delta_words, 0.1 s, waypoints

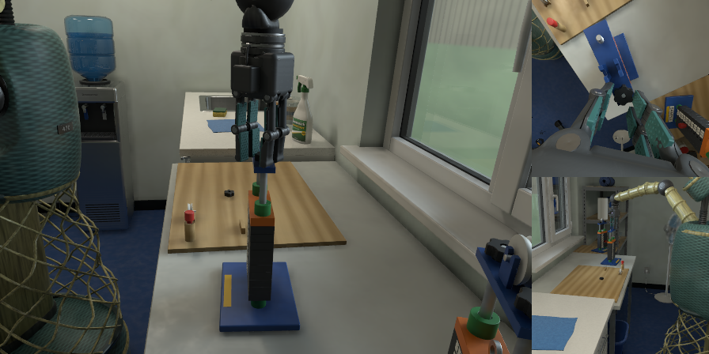R -2 179 601, 1 100 -1, 82 -1 -57, 34. Base. Camera 494, 1 35 94, 100 -4 0

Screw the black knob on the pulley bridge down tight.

R right 14 down 2 near 4 ccw 52 close 1 B500500500
